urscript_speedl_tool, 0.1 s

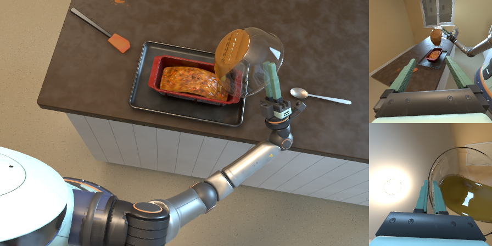R 272 810 479, -30 -71 63, -44 69 57, 10. L -420 761 427, 94 16 29, 29 3 -96, 80. Camera 1995, 6 93 36, 100 -6 0

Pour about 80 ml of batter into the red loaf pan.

speedl(in_tool([-0.001, -0.007, -0.002, 0.01, 0.02, -0.02]), a=5) # right
rq_move(255) # right
speedl(in_tool([0.000, 0.000, 0.000, 0.00, 0.00, 0.00]), a=5) # left
rq_move(0) # left
